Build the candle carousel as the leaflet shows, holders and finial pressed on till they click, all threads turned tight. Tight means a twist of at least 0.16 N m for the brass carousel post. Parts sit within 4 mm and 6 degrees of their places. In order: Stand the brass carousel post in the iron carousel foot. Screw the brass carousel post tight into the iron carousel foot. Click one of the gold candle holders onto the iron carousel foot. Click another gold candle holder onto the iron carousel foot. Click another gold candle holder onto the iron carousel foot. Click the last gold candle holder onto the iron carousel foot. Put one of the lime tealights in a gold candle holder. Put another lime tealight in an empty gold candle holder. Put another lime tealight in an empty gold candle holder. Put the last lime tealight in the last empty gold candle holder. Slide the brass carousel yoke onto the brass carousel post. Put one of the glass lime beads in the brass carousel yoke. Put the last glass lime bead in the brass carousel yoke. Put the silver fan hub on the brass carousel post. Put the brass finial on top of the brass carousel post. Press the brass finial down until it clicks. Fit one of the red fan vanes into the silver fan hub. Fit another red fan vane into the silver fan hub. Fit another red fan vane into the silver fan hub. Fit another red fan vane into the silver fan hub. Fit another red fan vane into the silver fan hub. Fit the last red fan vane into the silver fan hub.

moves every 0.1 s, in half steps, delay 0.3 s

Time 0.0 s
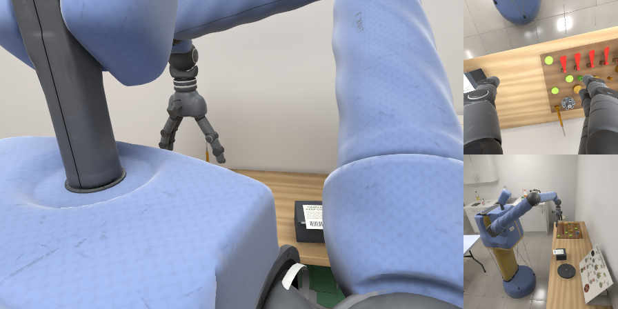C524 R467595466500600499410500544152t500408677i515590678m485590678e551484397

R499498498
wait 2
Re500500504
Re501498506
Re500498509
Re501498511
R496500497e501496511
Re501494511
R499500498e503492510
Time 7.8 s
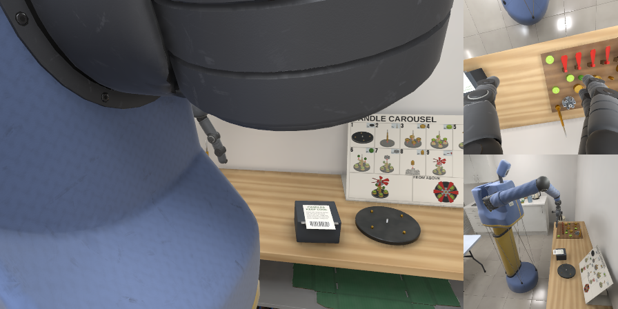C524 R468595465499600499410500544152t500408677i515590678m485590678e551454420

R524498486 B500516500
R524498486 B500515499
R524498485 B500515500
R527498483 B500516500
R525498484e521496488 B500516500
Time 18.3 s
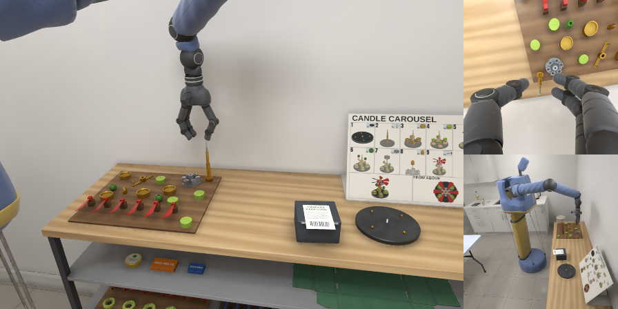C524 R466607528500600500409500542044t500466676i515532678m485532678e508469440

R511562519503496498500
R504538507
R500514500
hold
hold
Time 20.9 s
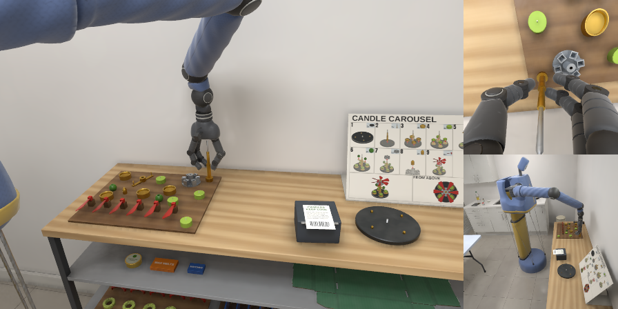C524 R470639534500600500407500537021t500481678i515532678m485517674e501490449

Rt500510497
Rt500511497
R497494499t500511496
R496480497t500512495
R500464496t500513494
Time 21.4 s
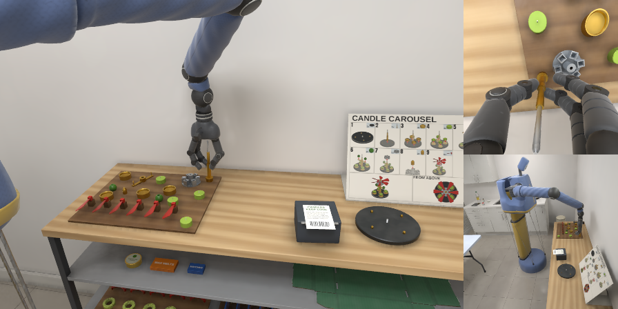C524 R470639534500600500407500537015t500486677i515532678m485515674e501490449

R513440490500490500500e520478482
R532426480500478500500e536472466
R566442461500460500500e549470452
R593466449500444500500e556480444
R606482439497438499500e559490438
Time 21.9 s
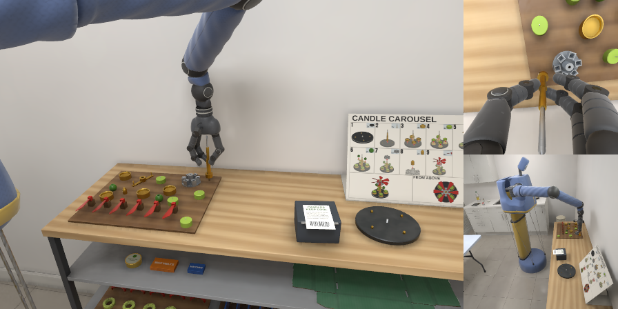C524 R472630533500600500405500532014t500488676i515532678m485517674e507484444

R605484442499438498500e558504436
R603484443499436498500e556500432
R604484440498436501500e553504431
R602482441498436501500e546502435
R604484440499436498500e546508431
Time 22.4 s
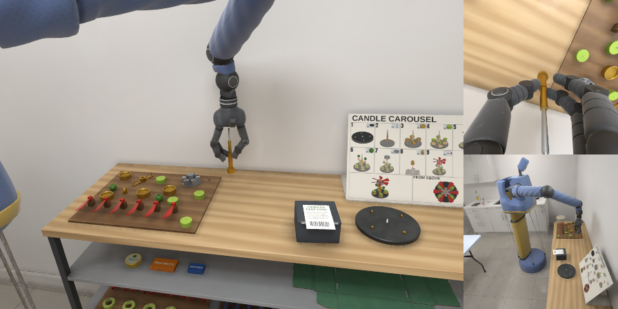C524 R499623519500600500402500479014t500489676i515532678m485517674e524479425

R602482441501436497500e540506437
R604484440499436498500
R603482443499438498500
R603482443499438498500
R599482443499438498500e520494454
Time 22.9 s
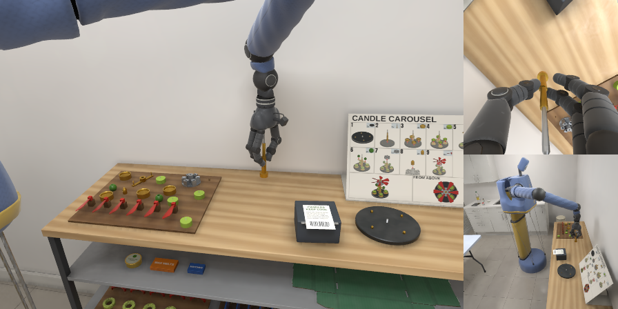C524 R528619503500600500432500426014t500489676i515532678m485517674e537478405

R599484443499438498500e520502454
R600484442499438498500
R600482442500438500500
R600482442499438498500e512500468
R600482445499440498500e511508471
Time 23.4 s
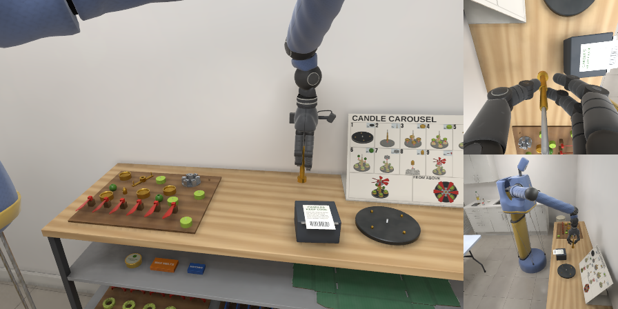C524 R557616487500600500485500401014t500489676i515532678m485517674e543474391

R595482445499440498500
R597482444499440498500
R596486447499440498500e509528483
R593494446499440498500e511546487
R586522448499448498500e507556501
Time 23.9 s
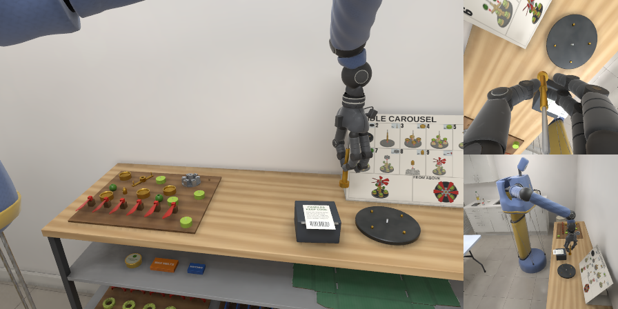C524 R586613472500600500543500410014t500489676i515532678m485517674e546471382

R568550462499458498500e506576510
R541568475499472498500e502586520
R516564487499486498500e497566524
R501548497e496548525
R496530500e495536524
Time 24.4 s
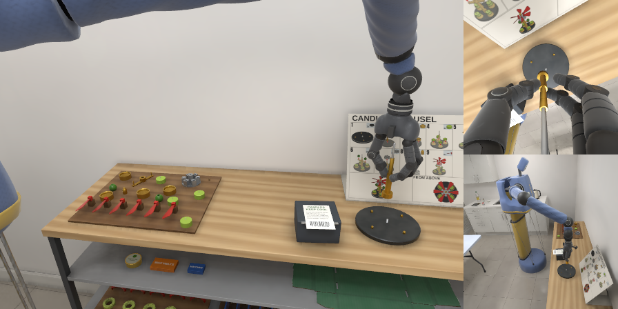C524 R609620460500600500579500439014t500489676i515532678m485517674e548486379

R494516497e496524521
R495502498502500499500
hold
hold
hold
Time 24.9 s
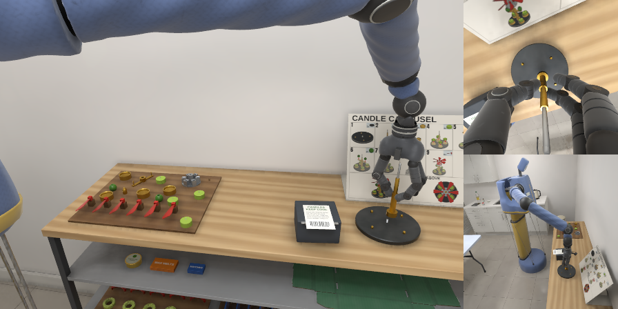C524 R610631459500600500581500442014t500489676i515532678m485517674e548491381

hold
hold
R497492499
hold
hold
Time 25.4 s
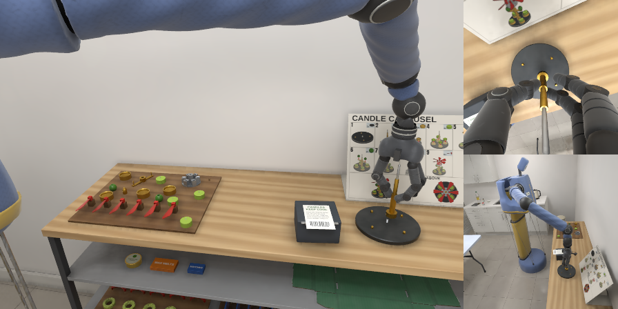C524 R610631459500600500582500442014t500489676i515532678m485517674e548492381

R495496498
R492498498
R487500498
R487502498498500501500
R487502498
hold
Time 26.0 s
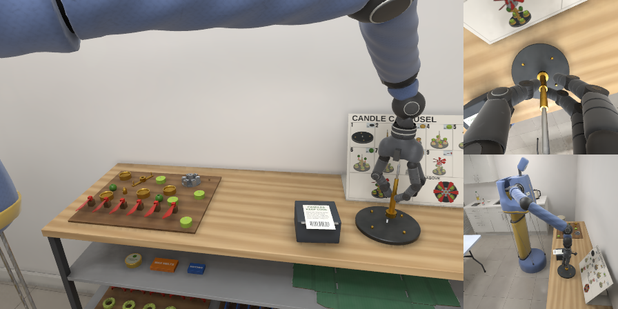C524 R609631459500600500582500442014t500489676i515532678m485517674e548492380

R495496498
hold
hold
R497498499
R497502499
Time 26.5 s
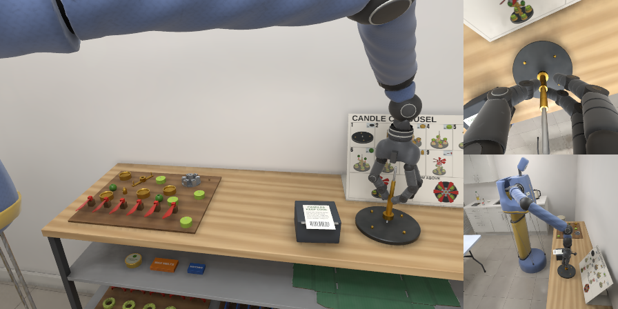C524 R608633459500600499582500442014t500489676i515532678m485517674e548492381

R497502499
R497502499
R497504499
R496506497
hold
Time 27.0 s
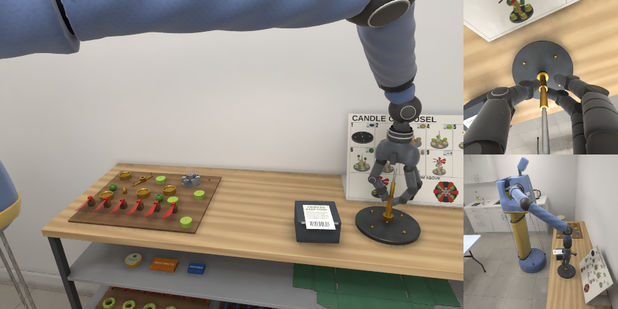C524 R608634459499600499582500442014t500489676i515532678m485517674e548493382

hold
R495494498
hold
Rt500502499
hold
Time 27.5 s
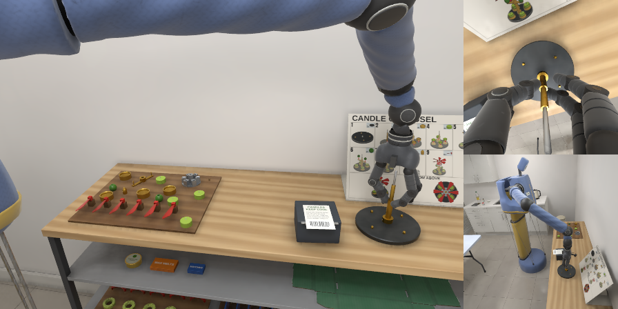C524 R608636459500600499582500442014t500488676i515532678m485518674e548494382

Rt500504498
Rt500506497
Rt500508496
Rt500510495
hold
Rt500505498m500489500
Rt500508497m500484496
Rt500511495
Rt500515493
Rt500518492
Rt500519490
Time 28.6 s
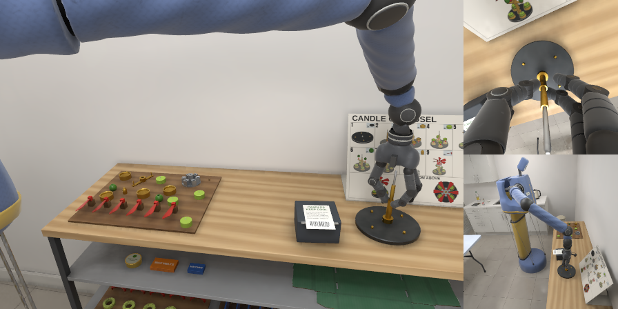C524 R608636459500600499582500442014t500489676i515532678m485517676e548494382

Rt500520490
hold
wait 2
R501496497501546502500
R504496495501594502500
R505496493502608499500
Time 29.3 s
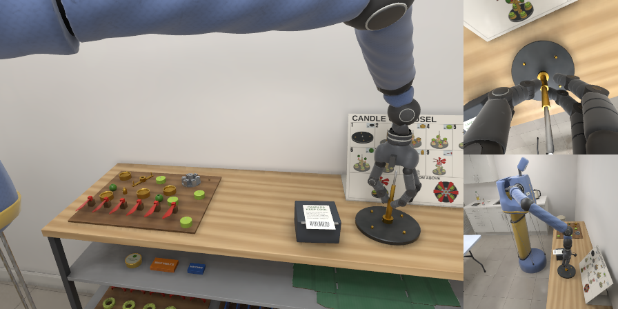C524 R608636459500600499582500442012t500491676i515532678m485519676e547494382

R504496491502610499500
R503496489501608502500
R500496488501606502500
R498496488500602500500
R497496486500600500500t500502498
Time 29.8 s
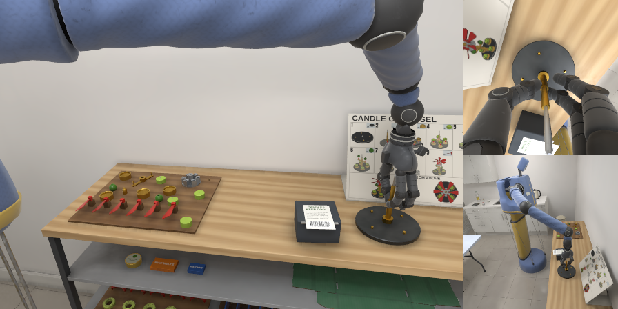C524 R610636459499600501498500400012t500491676i515532678m485518676e548503378

R494496485500600500500t500504497
R492496486500600500500t500507495e498526497
R494498490500600500500t500513493e496526500
R494498490500598500500t500518491e497526502
R491496489500598500500t500522490
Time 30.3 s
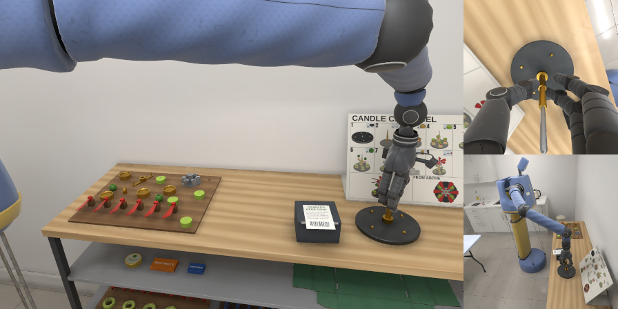C524 R610636457500600501417501444015t500486676i515532678m485515676e550509372

R490496490500598500500
R488496491501598502500
R486496492501594502500t500505499
R484496493500594500500t500508498
R484496495498594501500t500511496
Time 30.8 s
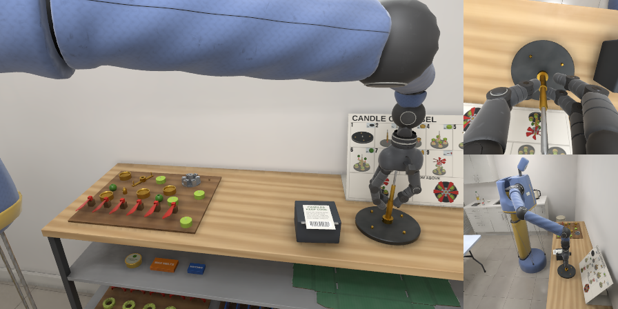C524 R609636456501600502406500534013t500489676i515532678m485517676e550514368

R485498494499594503500t500516493e493520520
R485498497501594502500t500518491
R486498499500596500500t500520490
R485498502498594501500
R486498503501596502500
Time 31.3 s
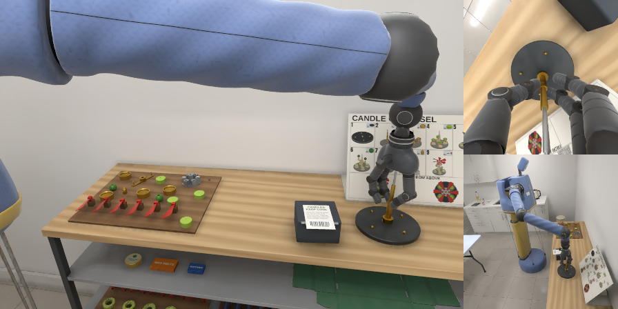C524 R608635456501600501469500595013t500490676i515532678m485518677e549518366

R488498507501598502500
R490496508500600500500
R491498509498600501500e486516537
R495498507501598502500
R498496508501598502500
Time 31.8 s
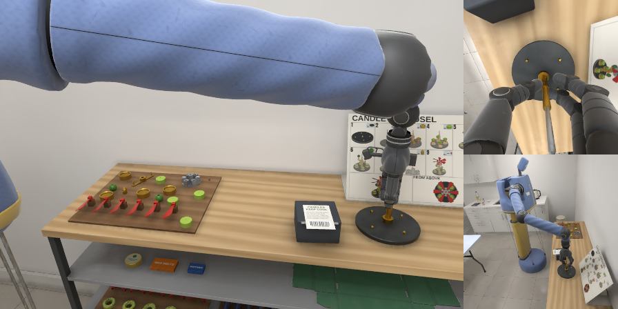C524 R606636457501600499558500582011t500492675i515532678m485520677e548524368

R498496505501600502500
R500498504500600500500
R501498502500584500500t500500499
R500496500500546500500t500500498
Rt500501497
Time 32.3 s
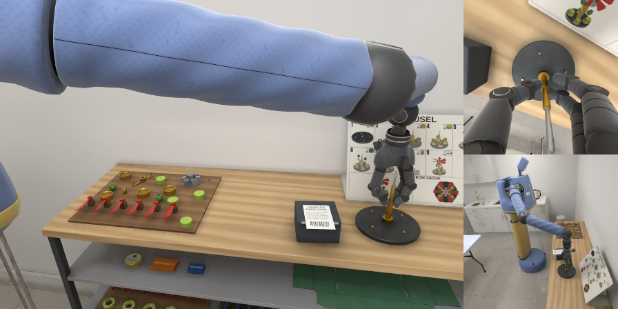C524 R607636459500600499600500501011t500492675i515532678m485520677e546528372

Rt500506496
Rt500509495
R491498500t500506498m500491497
Rt500501500m500499500
R493496499t500498501i500501500m500501500
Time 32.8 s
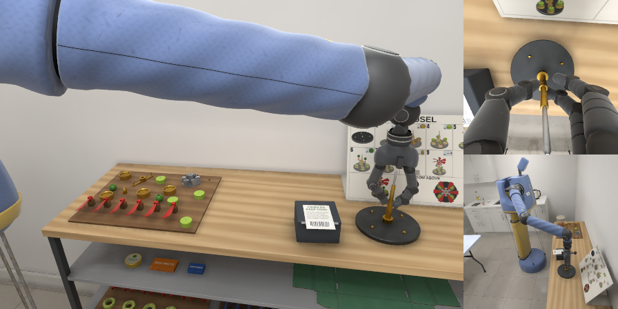C524 R608636459500600499598500480014t500488675i515532678m485516676e546529373

Rt500496500i500503500m500502500
Rt500495500i500505500m500503500
Rt500492500i500505500m500504500
Rt500488501i500502500m500506501
Rt500490501i500498500m500506501
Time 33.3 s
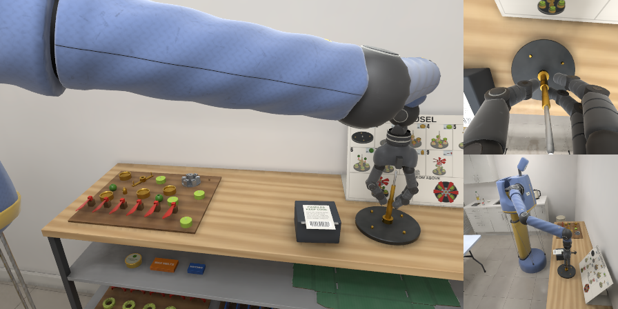C524 R607636459500600499598500481020t500485675i515535678m485520677e546529373

R496496497500484500500i500495500m500503501
R494494497502444499500i500494500
R492494493502412499500t500498500i500493500e504488500
R492494490500402500500i500493500e503482505
R495494491500400500500e502486508
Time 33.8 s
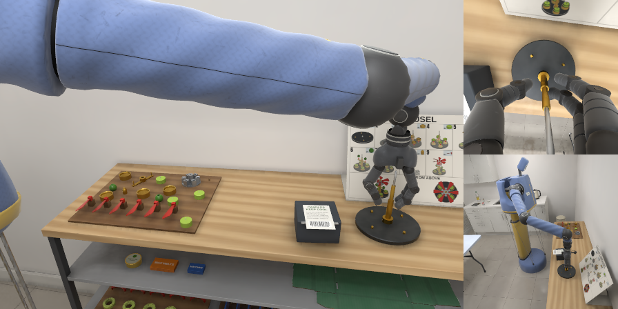C524 R607636459500600499600500501034t500473676i515533678m485526678e546528372

R496494493500402500500e501488506
R495494491500404500500
R498494492500402500500
R500496491500402500500
R499494494500404500500
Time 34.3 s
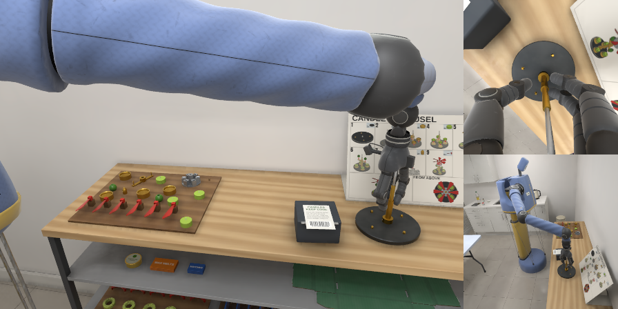C524 R606635457501600500558500581032t500472676i515526678m485526678e548523368

R499494494500406500500
R502496495500404500500e499486519
R502496495500404500500
R503494496500408500500
R504494495499408498500
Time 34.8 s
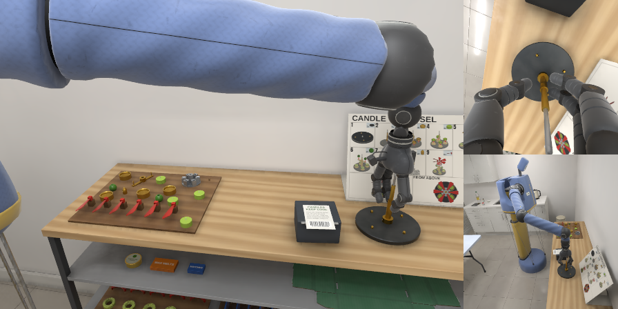C524 R607636455500600500469500595032t500472676i515526678m485526678e549519367

R503494498499404498500
R503496498500406500500
R504496503500404500500e494486535
R504496503499402498500
R502494503499402498500
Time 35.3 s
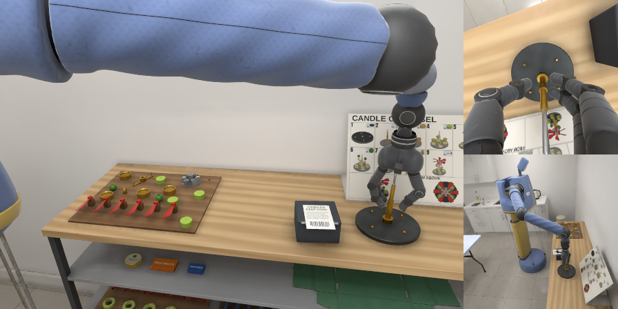C524 R609635455500600500407500536032t500472676i515526678m485526678e550515369

R501496502499402498500
R500494504499402498500
R500494504500402500500
R499494507500402500500
R497496506499400498500e491482533
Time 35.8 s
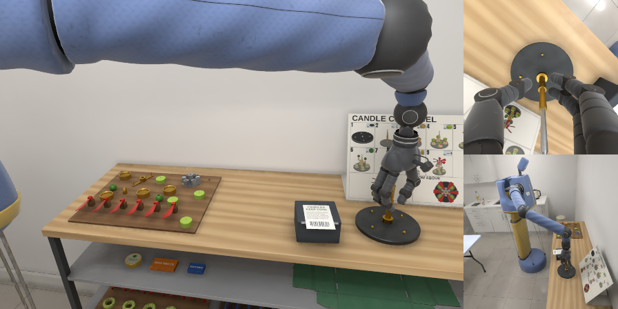C524 R610636456500600500416500445032t500472676i515526678m485526678e549509373

R495496507501398497500
R494494506500396500500
R491494505500396500500
R490494506500392500500
R489496501499392498500
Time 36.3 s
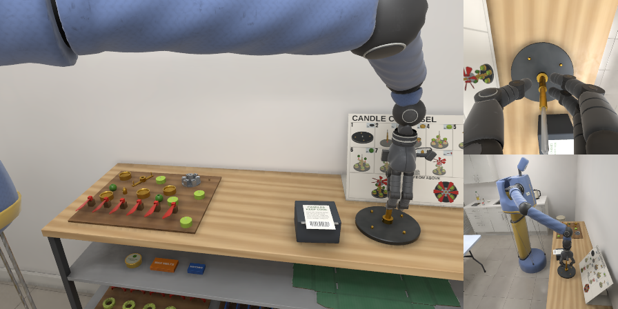C524 R610636458500600500498500400032t500472676i515526678m485526678e548502378

R489496501499392498500
R488496500500392500500
R490494499500422500500
R493494499500466500500
hold
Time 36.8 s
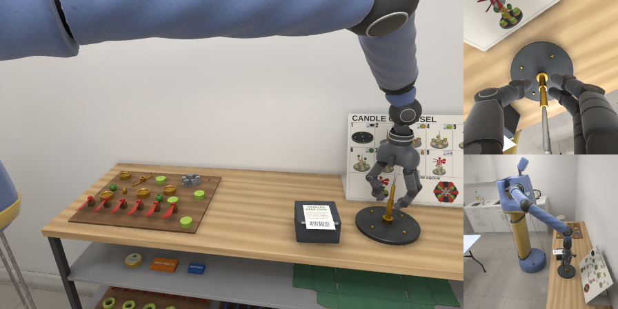C524 R608636459500600500585500447032t500472676i515526678m485526678e548495381

hold
hold
R496496497m500498500
Rt500517499m500482495
Rm500481493
Rt500517498m500481493
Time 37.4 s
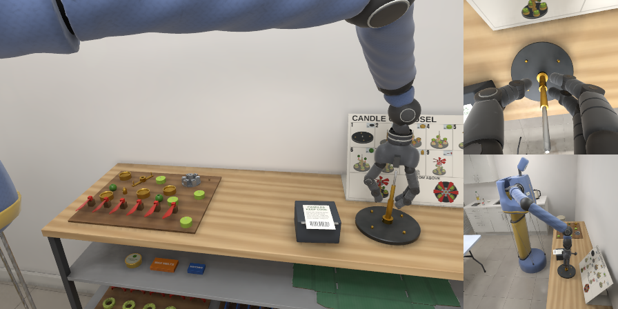C524 R608635459500600500592500461032t500472676i515526678m485526678e548493382

Rm500480491
Rt500511498m500480491
Rt500516496
Rt500520493
Rt500523490
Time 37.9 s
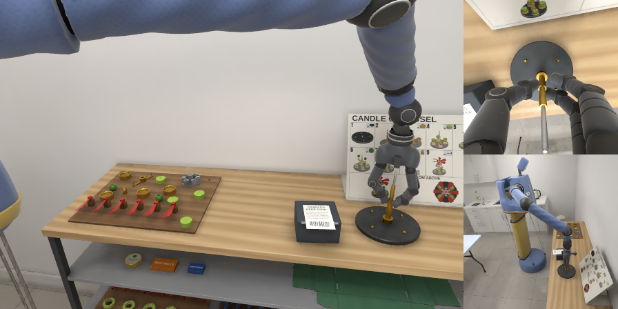C524 R608636459500600500592500460012t500487676i515526678m485516675e548493381

Rt500523488
Rt500523486
hold
hold
R503496498500546500500
R508496498502592499500
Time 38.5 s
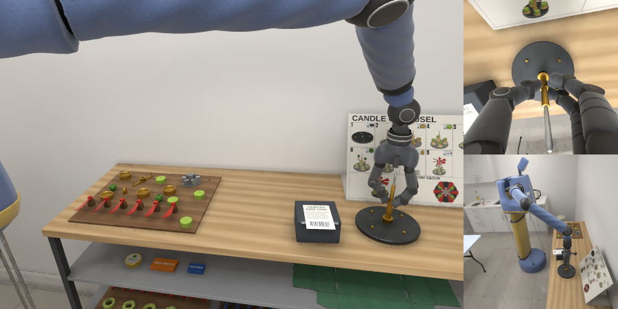C524 R607635459500600500592500461009t500491676i515526678m485519676e548493382

R509496495502608499500
R509496491500610500500
R508496489500608500500
R504496486500606500500e497530502
R503496485500606500500
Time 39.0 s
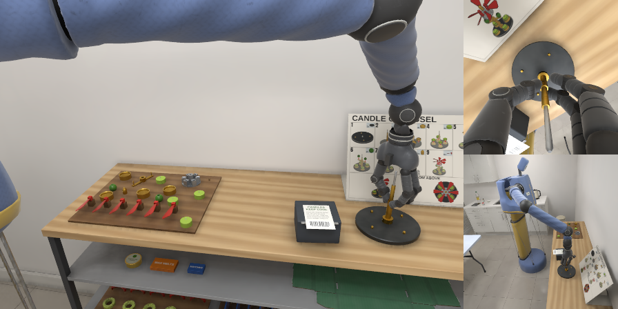C524 R609635459500600500541500409009t500491676i515526678m485519676e548500380

R499496482500606500500
R497496481500604500500
R496496480500602500500
R492496482500602500500
R490496483500600500500
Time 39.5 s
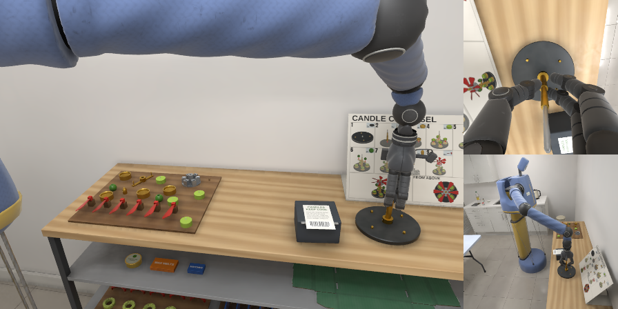C524 R611635458500600500446500416009t500490676i515526678m485518676e549506375

R488496482498600501500
R486496483499600503500
R485498485501598502500e497524499
R483498486500598500500e497522504
R483496489498598501500
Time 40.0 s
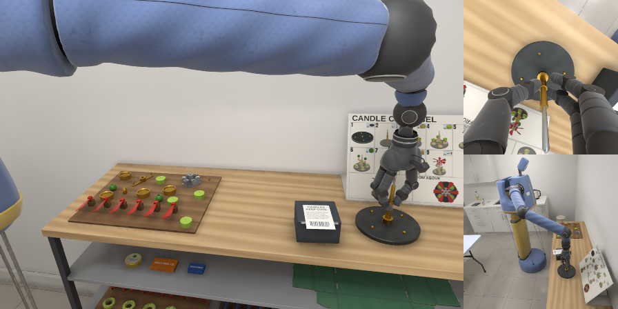C524 R610635456500600500400500495010t500490676i515526678m485518676e550512370

R482496492499594503500
R481498495499596503500
R482498496501596502500
R481496499501596502500
R482496501499598503500
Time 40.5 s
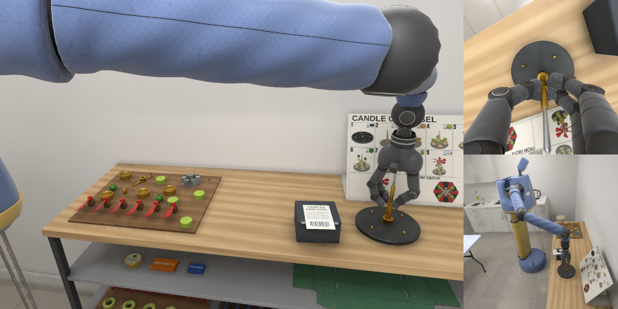C524 R608636455500600500436500577009t500490676i515526678m485518676e550517367

R484496504498598501500e490520528
R486496508500600500500e491518525
R487496510501600502500e489522526
R489496509501598502500e490526531
R492496511501598502500e490522531
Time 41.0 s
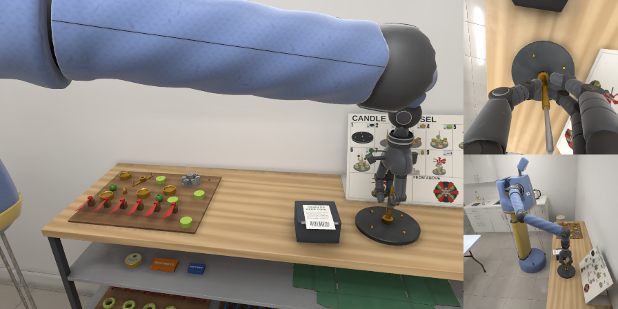C524 R607636456501600500523500597009t500492675i515526678m485519676e549521367

R496496509501600502500
R499496510500598500500
R500496509500598500500
R502496508500602500500
R503496505502588499500
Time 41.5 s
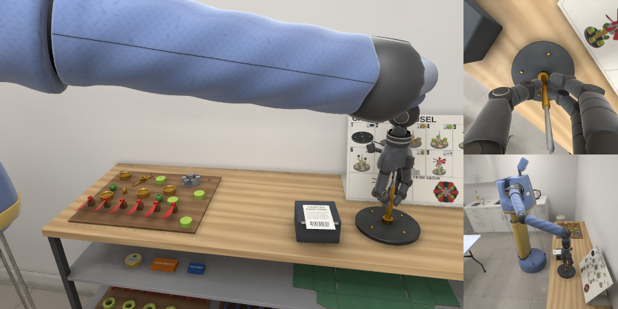C524 R606636458500600500592500539009t500492675i515526678m485519676e547526370

R501496502502548499500
R500496500
R500496500500502500500
hold
hold
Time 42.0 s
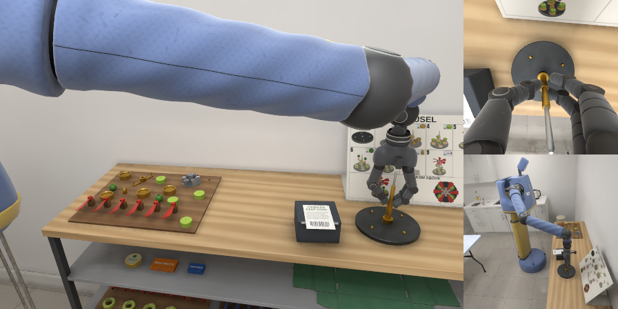C524 R607636459500600500598500481009t500492675i515526678m485519676e546529372

Rt500501499m500486495
R497496499502494499500t500501500m500497499
R495498498502458499500t500499500i500501500m500501500
R491498496500420500500t500500499i500503500m500503500e500488509
R492498493500404500500t500498499i500505500m500504500e503484510
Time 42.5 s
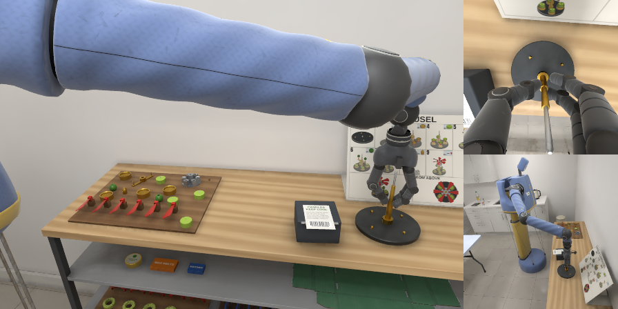C524 R608636459500600500598499482011t500489676i515526678m485518676e546529372

R493496492500400500500t500492500i500507500m500507501
R492494490500400500500t500482500i500505500m500510501
R494494490500400500500t500485501i500501500m500507502
R495496491500402500500t500492500i500497500m500502501
R498496492500402500500t500498500i500495500m500497501
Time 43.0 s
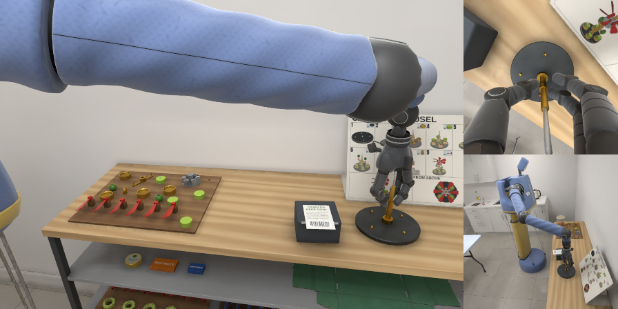C524 R606636458500600500578500563027t500480676i515533678m485527676e548525369

R500496491500402500500i500494500
R500496491499402498500e502486515
R501496493499404498500e501482518
R502494495500406500500
R504494495500406500500
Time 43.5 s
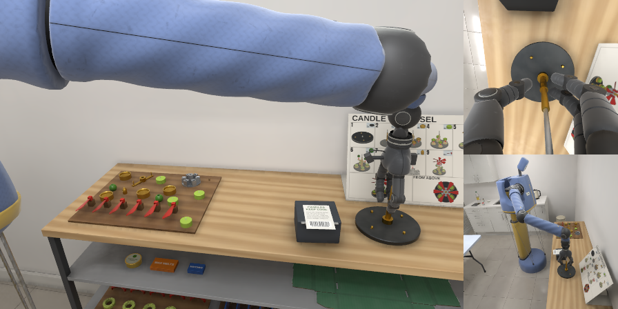C524 R607636455500600500495500600033t500472676i515527678m485527678e549521367

R504496495499406498500
R503496498499406498500
R502494499500404500500
R503494501500406500500
R504494503499404498500e494484531
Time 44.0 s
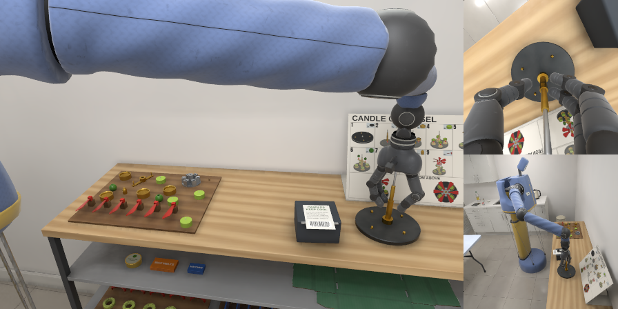C524 R608636455500600500418500558032t500472676i515526678m485527678e549516368

R504496503499402498500
R502494503500402500500
R502496503500402500500
R500496504501402497500
R498496505501402497500
